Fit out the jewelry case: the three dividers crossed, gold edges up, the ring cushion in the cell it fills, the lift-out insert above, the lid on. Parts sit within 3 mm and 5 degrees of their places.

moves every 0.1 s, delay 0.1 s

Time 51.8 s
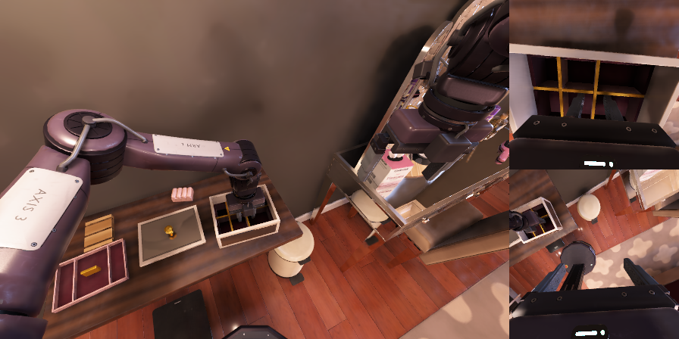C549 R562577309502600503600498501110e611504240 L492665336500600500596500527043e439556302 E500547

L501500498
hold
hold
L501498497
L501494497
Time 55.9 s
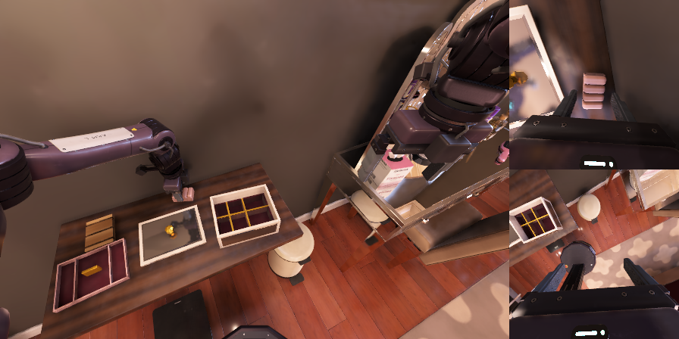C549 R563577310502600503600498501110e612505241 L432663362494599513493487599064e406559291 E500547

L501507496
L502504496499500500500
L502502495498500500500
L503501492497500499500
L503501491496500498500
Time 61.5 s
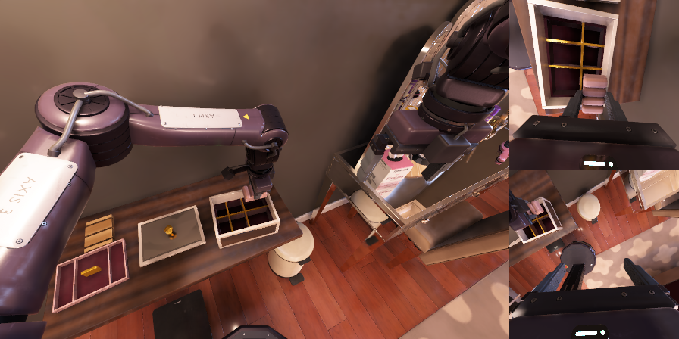C549 R562577309502600503600498501110e611505240 L499641348492598518473481594044e445546301 E500547

L501506497
L501506497
L501506497
L501506497
L501506497
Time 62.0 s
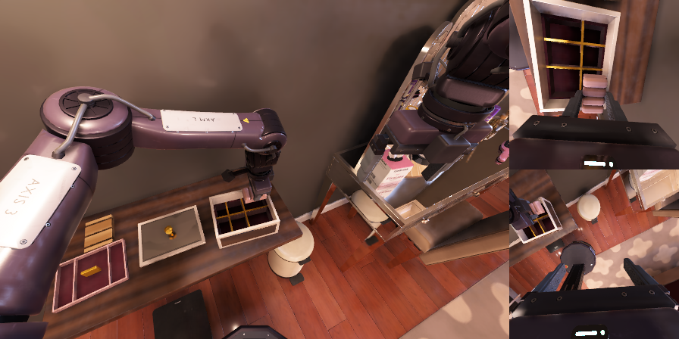C549 R562577309502600503600498501110e610505240 L499644348492598518473481594044e445548301 E500547

L501506497
L501506497
L502506497
L502505497
L501505497
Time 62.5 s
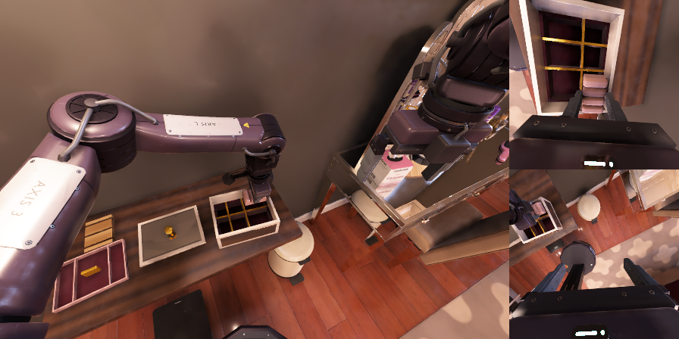C549 R562577309502600503600498501110e611505240 L499647348492598517473481594044e446550302 E500547

L501506497
L501506497
L501506497e503506500
L501506497
L501505497
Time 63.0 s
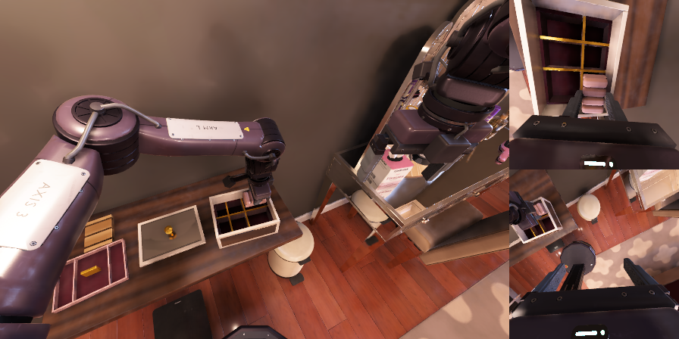C549 R562577309502600503600498501110e610504240 L499650348492598517473481594044e447550302 E500547

L501505497
L501507497
L501507498
L501506498
L501505498
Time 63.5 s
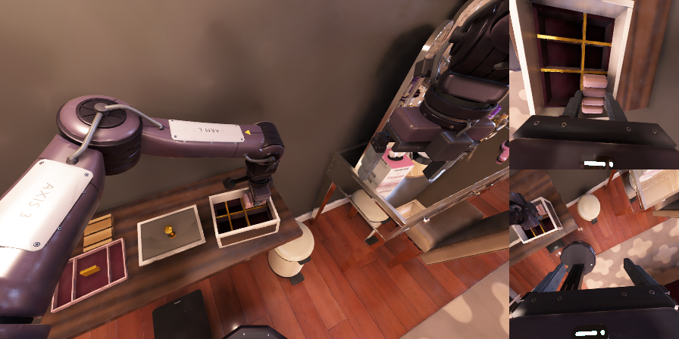C549 R562576309502600503600498501110e610504240 L499652348492598517473481594044e447551302 E500547

L501506498
L501506498
L501506497
L501506497
L501506497
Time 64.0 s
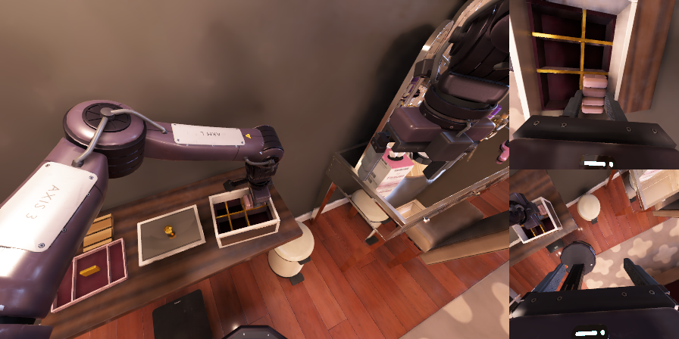C549 R562576309502600503600498501110e610504240 L499655349492598518473481594044e448553302 E500547

L501505497
L501505498
L501506498498500500500
L500505498
R501502498500500500500 L500500497501500500500
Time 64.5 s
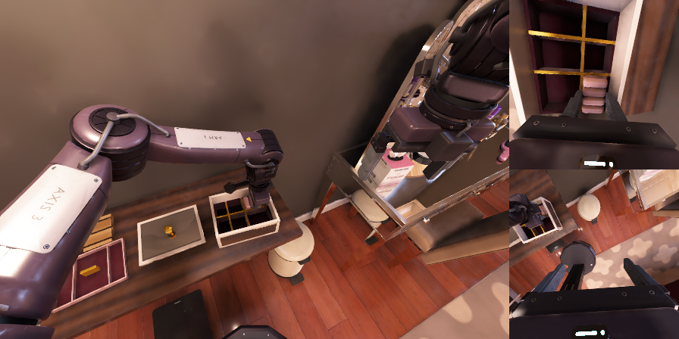C549 R562576309502600503600498501110e610504240 L499658349492598517473482595044e449555302 E500547

hold
hold
hold
hold
hold
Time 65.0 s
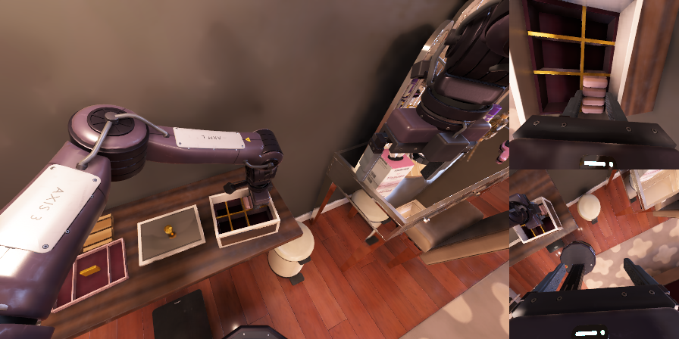C549 R562577310502600503600498501110e610504240 L499658348493598518473481594044e448554302 E500547

L501500497499500501510
L501500497499500501504
L501499497499500500500
L502497496497500498500
L503494494494500497500
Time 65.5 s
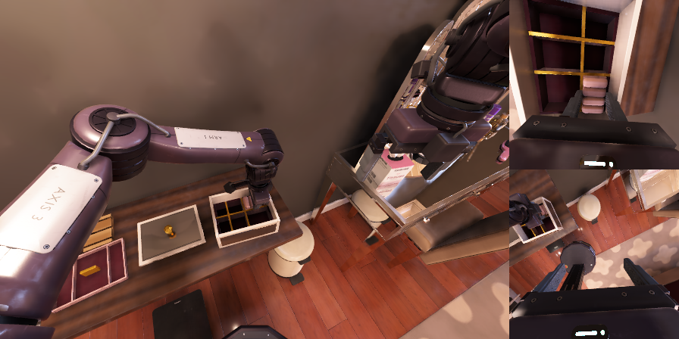C549 R562576309502600503600498501110e610504240 L499657348492598517473482595044e448554302 E500547

L503492492492499497500
L503492490491499497500
L503494490491500497500
L503497490493500497500
hold
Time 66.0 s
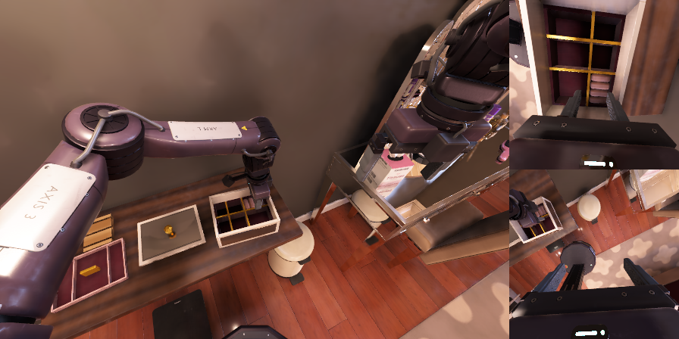C549 R562576309502600503600498501110e610504240 L500653346498600502472497596048e447554302 E500547

L501501495
hold
hold
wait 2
L500502496
L500503496
